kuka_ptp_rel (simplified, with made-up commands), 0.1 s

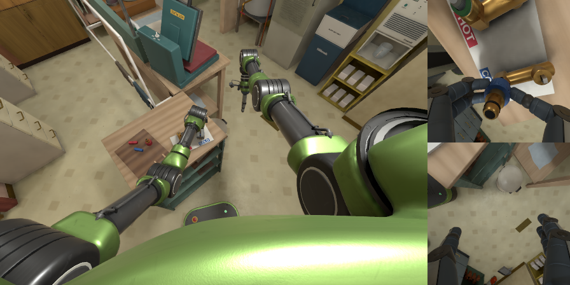R joints 10 57 21 1 -112 2, 689 -328 167, 10 -2 -100, 97 -21 10, 126, tips 0 -75 146, 12 74 147, -12 74 147. L joints -30 27 57 -10 -57 -160, 576 -54 53, -20 5 -98, 95 -22 -20, 27, tips 0 23 128, 12 -21 130, -12 -21 130. Torso joints 795. Base. Camera 96 -16 919, 42 -10 -90, -23 -97 0

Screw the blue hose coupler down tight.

L: GRIP(11.5)
